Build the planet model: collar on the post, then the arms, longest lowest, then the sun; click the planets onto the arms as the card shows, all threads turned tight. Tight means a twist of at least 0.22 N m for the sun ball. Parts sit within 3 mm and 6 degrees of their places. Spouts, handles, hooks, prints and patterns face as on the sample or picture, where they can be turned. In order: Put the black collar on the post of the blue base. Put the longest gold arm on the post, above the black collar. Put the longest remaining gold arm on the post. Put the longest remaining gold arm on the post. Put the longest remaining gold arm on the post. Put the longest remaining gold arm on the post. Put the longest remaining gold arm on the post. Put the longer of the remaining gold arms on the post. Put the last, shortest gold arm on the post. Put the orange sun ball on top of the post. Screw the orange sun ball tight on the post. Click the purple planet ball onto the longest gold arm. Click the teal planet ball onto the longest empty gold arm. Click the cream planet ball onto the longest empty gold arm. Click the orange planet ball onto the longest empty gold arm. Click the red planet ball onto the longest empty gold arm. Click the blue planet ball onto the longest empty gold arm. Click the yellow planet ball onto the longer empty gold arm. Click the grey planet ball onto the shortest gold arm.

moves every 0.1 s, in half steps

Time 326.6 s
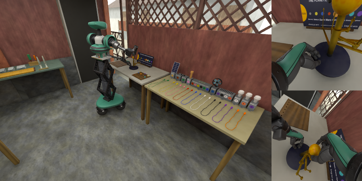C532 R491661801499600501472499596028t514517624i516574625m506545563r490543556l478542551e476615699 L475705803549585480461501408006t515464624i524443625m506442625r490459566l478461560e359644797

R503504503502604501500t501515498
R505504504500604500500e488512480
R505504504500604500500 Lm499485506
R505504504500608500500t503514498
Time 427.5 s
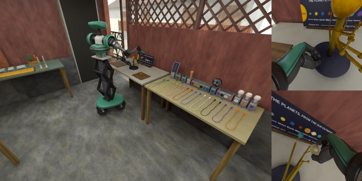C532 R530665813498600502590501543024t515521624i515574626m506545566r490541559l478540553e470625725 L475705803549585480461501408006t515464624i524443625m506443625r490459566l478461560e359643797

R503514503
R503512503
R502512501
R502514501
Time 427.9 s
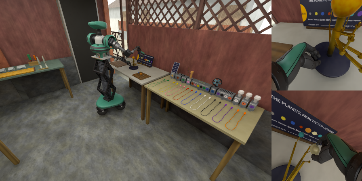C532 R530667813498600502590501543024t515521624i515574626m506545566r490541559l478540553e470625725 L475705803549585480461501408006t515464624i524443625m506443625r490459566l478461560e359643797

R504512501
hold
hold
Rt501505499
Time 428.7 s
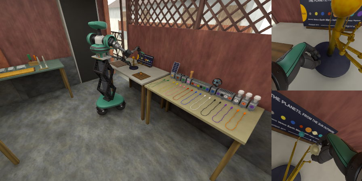C532 R530668813498600502590501543026t515519624i515575626m506545566r490541559l478540553e470625725 L475705803549585480461501408006t515464624i524443625m506442625r490459566l478461560e359643797

R503492503t500498500i500502500
R503490503t500501500i500499500m500499503r500499502l500499502
R504490501t500507500i500493500m500499508r500499507l500499506
R504490501t500513500i500487500
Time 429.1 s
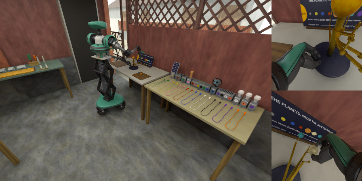C532 R530666813498600502590501543021t515522624i515572626m506543572r490540563l478539557e470625725 L475705803549585480461501408006t515464624i524443625m506442625r490459566l478461560e359643797

R502492501t500512500i500487500
R502492501t500511500i501487500
R503494503t500504500i501493500
Rt500504500i501495500
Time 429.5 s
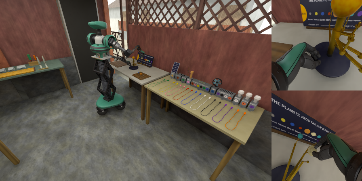C532 R530664813498600503590501543003t515533625i516558626m506543574r490540566l478539559e470624725 L475705803549585480461501408006t515464624i524443625m506442625r490459566l478461560e359643797

Rt500500499i500498499
Rt501505498i501493498m500500499
Rt500503500i500499500m499500500
Rt500503500i500497500m500500499
Rt500505499i501495498m500500498r500500498l501500498
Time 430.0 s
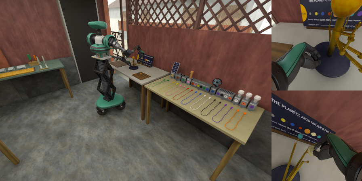C532 R530664813498600502590501543000t515537624i516555625m506543574r490540566l478539559e470624725 L475705803549585480461501408006t515464624i524443625m506442625r490459566l478461560e359643797

Rt500500501i500502500m500500501r500500501l501500500
Rt500499501m500500501r500500501
hold
hold
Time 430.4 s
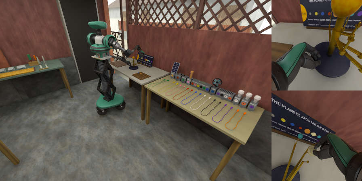C532 R530664813498600502590501543000t515537625i516556625m506543574r490540566l479539559e470624725 L475705803549585480461501408006t515464624i524443625m506442625r490459566l478461560e359643797

hold
R503504503
R503508503
R502512501
R502512501
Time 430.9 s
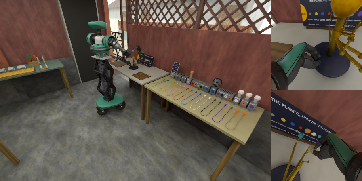C532 R530665813498600503590501543000t515537625i516557625m506544574r490540566l479539559e470624725 L475705803549585480461501408006t515464624i524443625m506442625r490459566l478461560e359643797

R504512501
R504516501
R503518500 Lm500488506
R503522500
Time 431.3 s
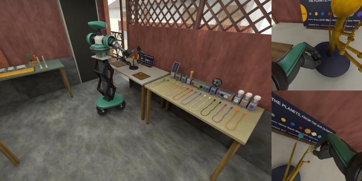C532 R530665813499600503590500543000t515537624i516557625m506544574r490540566l479539559e470625725 L475705803549585480461501408007t515464624i524443625m506442626r490459566l478461560e359643797

R504526501i499500501
R504530501
R503530500
Lm500490505
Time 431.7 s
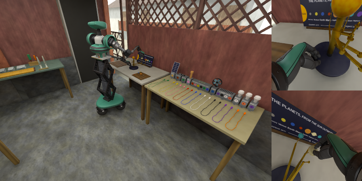C532 R530665814499600504590499543000t515537624i516556626m506544574r490540566l479539559e470625726 L475705803549585480461501408007t515464624i524443625m507441626r490459566l478461560e359643797

Ri500501500
Ri500501499
Rt500501500 Lm499490504
R504514501t500498500i499503499
R506490502e510490498
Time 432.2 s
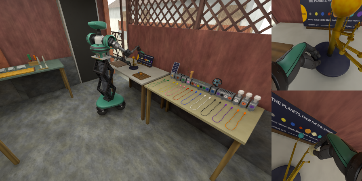C532 R530666814499600504590500543000t515537624i516557625m506544574r490540566l479539559e470625725 L475705803549585480461501408007t515464624i524443625m507442626r490459566l478461560e359643797

R503476493499502502500t500491500i498508500 Lm499491504
R503472474500506500500t500486500i498512500
R497494443500514500500t500484500i499515500
R496520417497520500500t500489500i500510500
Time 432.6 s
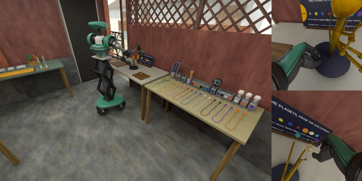C532 R530662808499600503592500538017t515524624i515569625m506544574r490540566l479539559e472624720 L475705803549585480461501408006t515464624i524443625m506443625r490459566l478461560e359644797

R494538400497524500500
R493542394499524502500
R492544393499524502500 Lm500490505
R493544394499526502500
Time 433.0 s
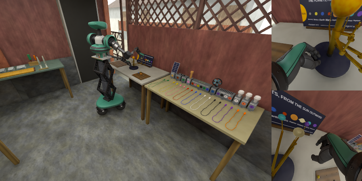C532 R528670786499600502598501522025t515519624i515574625m506544574r490540566l479539559e470626701 L475705803549585480461501408006t515464624i524443625m506443625r490459566l478461560e359643797

R493542394499526502500
R493542394497526500500e486478419
R493544394497524500500
R493544394497524500500
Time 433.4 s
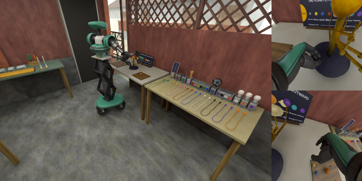C532 R526678764499600502600501504025t515519624i515574625m506544574r490540566l479539559e466623684 L475705803549585480461501408006t515464624i524443625m506442625r490459566l478461560e359643797

R492544396499526502500
R492542396499526502500
R492544393497526500500 Lm500490506
R492544393497524500500
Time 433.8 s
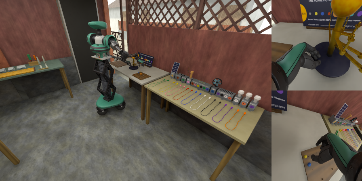C532 R524687742499600502599501485025t515519624i515574625m506544574r490540566l479539559e462617671 L475705803549585480461501408006t515464624i524443625m506443625r490459566l478461560e359643797

R492542398497524500500e474476453
R495538405497522500500 Lm500489505
R496532422497520500500 Lm500489505
R497524443499514502500
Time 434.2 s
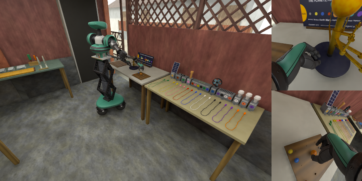C532 R523695722500600501595501470025t515519624i515574625m506544574r490540566l479539559e456614662 L475705803549585480461501408006t515464624i524443625m506443626r490459566l478461560e359643797

R498514467499508502500
R500508487
hold
hold
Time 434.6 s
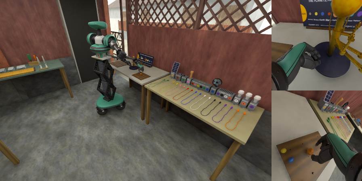C532 R522696718499600501594501467025t515519624i515574625m506544574r490540566l479539559e454614661 L475705803549585480461501408006t515464624i524443625m506443626r490459566l478461560e359643797

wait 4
Lm499489504
hold
hold
R502500501
hold
hold
R502504501
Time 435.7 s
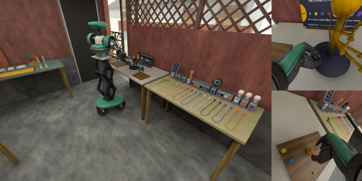C532 R522696718499600501594501467025t515519624i515574625m506544574r490540566l479539559e454614661 L475705803549585480461501408007t515464624i524443625m506442625r490459566l478461560e359643797

R502518501500502500500 Lm500490505
R502532501
R503542500
R501546498e499520514 Lm500491505
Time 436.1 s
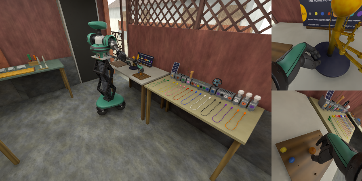C532 R522702718499600501594501466025t515519624i515574625m506544574r490540566l479539559e454617662 L475705803549585480461501408007t515464624i524443625m506442625r490459566l478461560e359643797

R500540500
R502528501
R502516501
Lm499491506
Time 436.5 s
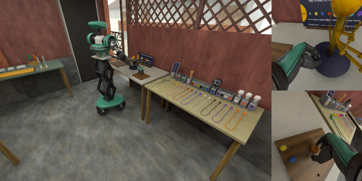C532 R522708717499600501594501466025t515519624i515574625m506544574r490540566l479539559e453620664 L475705803549585480461501408006t515464624i524443625m506442625r490459566l478461560e359643797

hold
Rt500503500i500498500
Rt500509500i500493500
R503502503t500512500i500489500
Rt500507500i500492500
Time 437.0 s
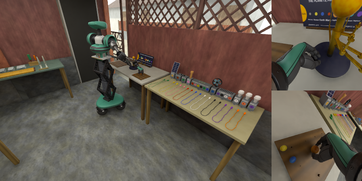C532 R522708718499600501594501466016t514525625i515569626m506543574r490540566l479539559e453620664 L475705803549585480461501408006t515464624i524443625m506443626r490459566l478461560e359643797

Rt501503499i501497499m500500499r500500499 Lm500490504
Rt501506498i501495498m500500497r500500497l500500497
hold
Rt500509499i500492499m500500497r500500497
Rm500500497r500500497l500500498
Rm500500497l500500498
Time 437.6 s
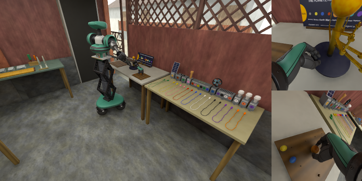C532 R522708718499600501594501466015t515526625i515569625m506544570r491540562l479539556e453620665 L475705803549585480461501408006t515464624i524443625m506442625r490459566l478461560e359643797

Rt501508498m500500497r500500497l500501498
hold
Rm500500497r499501498l500501498
Lm499491505
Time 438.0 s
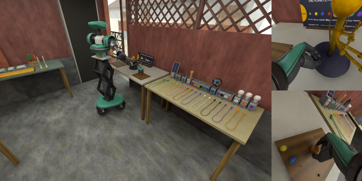C532 R522708718499600501594501466015t515526624i515569626m506544567r490540560l479540554e453620665 L475705803549585480461501408006t515464624i524443625m506442625r490459566l478461560e359643797

R501502498
Rm500501499r500501498l500501499
hold
hold
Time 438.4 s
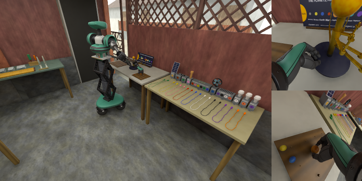C532 R522708717499600501594501466015t515526624i515569626m506544565r490541558l478541552e453620664 L475705803549585480461501408006t515464624i524443625m506443625r490459566l478461560e359643797

R501484514
R503464531
R503456559
R503458582500502500500
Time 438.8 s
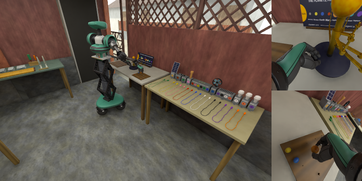C532 R522702723499600501594501466015t515526624i514569626m506544565r490542557l478542552e455620666 L475705803549585480461501408006t515464624i524443625m506442625r490459566l478461560e359643797

R501460597e525528549
R502458602
R502458602
R502458602 Lm500490505
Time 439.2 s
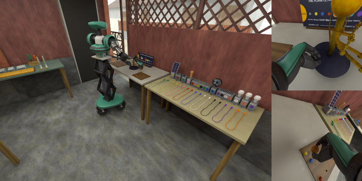C532 R522693743499600501594501465015t515526624i514569626m506544565r490542557l478542552e459626677 L475705803549585480461501408006t515464624i524443625m506443625r490459566l478461560e359643797

R503458601
R502458602502500501500t500507498i502491498r500501500
R502458602
R502460602
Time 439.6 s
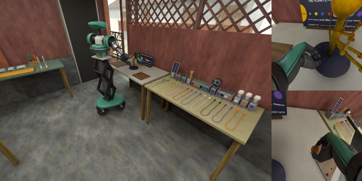C532 R522685761499600501594501465016t515526624i515569626m506544565r490542557l478542552e462632694 L475705803549585480461501408006t515464624i524443625m506443625r490459566l478461560e359643797

R503460601
R502458599
R502458599
R502460599e510484596
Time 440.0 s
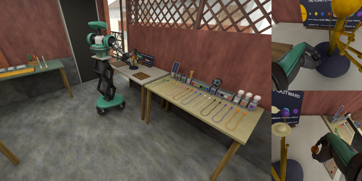C532 R521675784499600501594502465016t514526624i516568625m506545565r490542557l478542552e464633714 L475705803549585480461501408006t515464624i524443625m506443625r490459566l478461560e359643797

R501464594e509478590
R503466582
R502476564
R502482545
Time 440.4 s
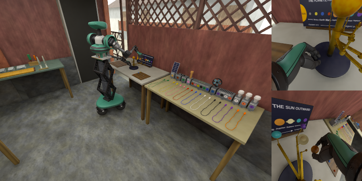C532 R521668800499600501594502465016t514526624i516568625m506545565r490542557l478542552e465629730 L475705803549585480461501408006t515464624i524443625m506443625r490459566l478461560e359643797

R501492524
Lm500489505
hold
hold
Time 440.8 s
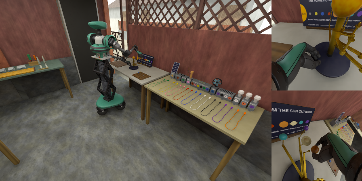C532 R521666804499600501594502466016t514526624i516568625m506545565r490542557l478542552e465628733 L475705803549585480461501408006t515464624i524443625m506443625r490459566l478461560e359643797

R504502501
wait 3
R502502504
R502502507
R501502511 Lm499490505
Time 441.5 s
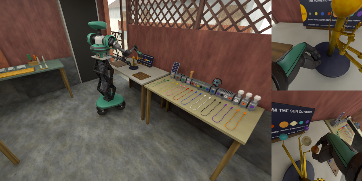C532 R521666804499600501594502466016t514526624i516568625m506545565r490542557l478542552e465628734 L475705803549585480461501408006t515464624i524443625m507442625r490459566l478461560e359643797

R501504511
R500504513500498500500
R501504511
R501506508
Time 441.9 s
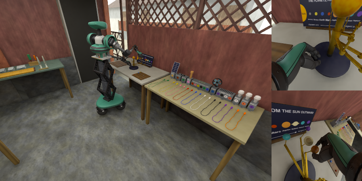C532 R521667807499600501594501466016t514526624i516568625m506545565r490542557l478542552e465627735 L475705803549585480461501408006t515464624i524443625m506442625r490459566l478461560e359643797

R501508506
R502510504
R502512501
R503510500t502508499
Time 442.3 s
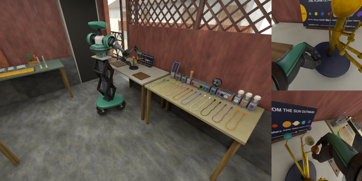C532 R521668807499600501594501466016t514526624i516568625m506545565r490542557l478542552e464628736 L475705803549585480461501408006t515464624i524443625m506442625r490459566l478461560e359643797

hold
hold
R503502503
hold
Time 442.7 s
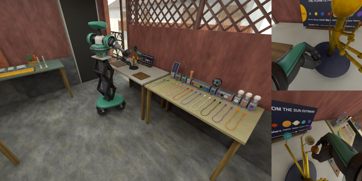C532 R521669807499600501594501466016t515526625i516568625m506545565r490542557l478542552e464628736 L475705803549585480461501408006t515464624i524443625m506442625r490459566l478461560e359643797

Rt500504499i500496499 Lm500490504
Rt500500499i500501500
R502498501t500499500
R502494501t500498500i500502500
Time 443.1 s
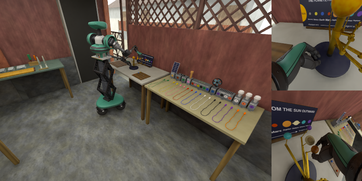C532 R521669807499600501594501466018t515524624i515570626m506545565r490542557l478542552e464628736 L475705803549585480461501408006t515464624i524443625m506442625r490459566l478461560e359643797

R504492501t500498500i500502500 Lm500491505
R503490503t500497500i500503500
R502490501i500502500m500499502r500500502l500500501
R502492501m500499505r500500503l500498503
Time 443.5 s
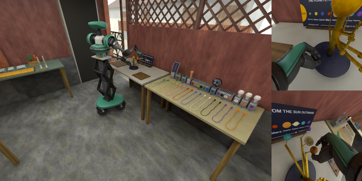C532 R521666807499600501594501466022t515522624i515572626m506544565r490542558l478542552e464627736 L475705803549585480461501408006t515464624i524443625m507442625r490459566l478461560e359643797

R503494500t500507500i500493500m500499509r500498508l501497507
R503492503t500513500i500488500
R503492503i500488500
R503492503t500503499i500496499 Lm499491506
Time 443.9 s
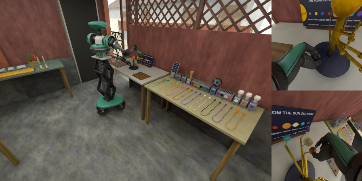C532 R521665807499600501594501466010t515529625i515565626m507543573r490540565l479539559e465627736 L475705803549585480461501408006t515464624i524443625m507442625r490459566l478461560e359643797

R502494501t501507498i501492498m500500499r500500499l500501499
Rt500503500i500497500m499500500r500500501l500501500
Rt500502500i500497500r500499500 Lm499491505
Rt500505498i501494498m500500498r500500498l500500499
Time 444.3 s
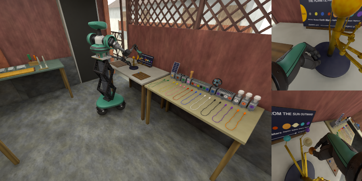C532 R521663807499600501594501466000t515535624i516558625m506543574r490540566l479539559e465627736 L475705803549585480461501408006t515464624i524443625m506443626r490459566l478461560e359643797

Rt500498500i500501500m500500501r500500501l500500501
Rt500503500i500497500m501500500r500501500l501500500
R502504501t501505499i501495499m500500498r500501498l500500498
R502508501t501510497i502490496r500500497l501500497
